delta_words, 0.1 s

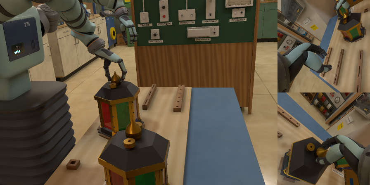R -105 281 905, 0 100 0, 93 0 -38, 32, tips 12 16 104, 21 60 105, 7 61 106. L -61 203 1212, 0 100 -1, -64 0 76, 34, tips 13 -16 104, 20 -62 105, 5 -62 105. Base. Camera 491, -3 35 94, 100 8 0

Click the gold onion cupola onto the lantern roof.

R right 0 open 9t500494500i500506500m500505500 L right 0 open 1t500500500i500500500m500500500 B500500500
